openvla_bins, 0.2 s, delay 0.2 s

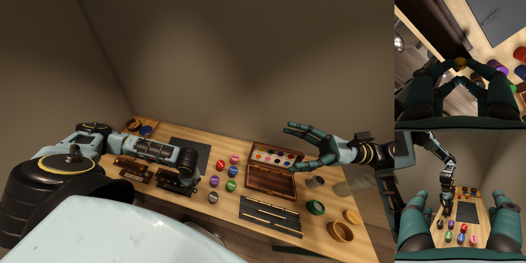R 284 44 399, -97 -9 23, 20 -84 50, 112, tips 19 -66 131, 19 66 131, -19 66 131, -19 -66 131. L -33 234 613, 0 63 78, 80 -46 38, 18, tips 20 17 129, 19 -17 130, -19 -4 130, -19 5 130. Base. Camera 747, 0 -63 -78

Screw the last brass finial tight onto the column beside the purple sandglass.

128 128 128 128 128 128 255 128 128 128 128 128 128 128 128 128 128 128 128 128 129 128 128 128 129 7 128 128 128 128 128 128 128 128 128 128 128 128 128 128 128
